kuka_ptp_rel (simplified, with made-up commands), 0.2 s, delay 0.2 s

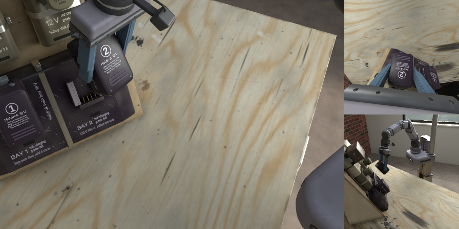R joints -33 30 69 -2 67 24, 526 291 1148, 23 11 -97, -17 98 7, 71. Torso joints 870. Camera 41 528 1739, 44 -37 -82, -63 -78 1

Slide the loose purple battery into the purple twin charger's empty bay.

PTP_REL {A1 -1.90, A2 3.32, A3 -5.19, A4 -4.11, A5 2.34, A6 8.36}
GRIP(60.8)
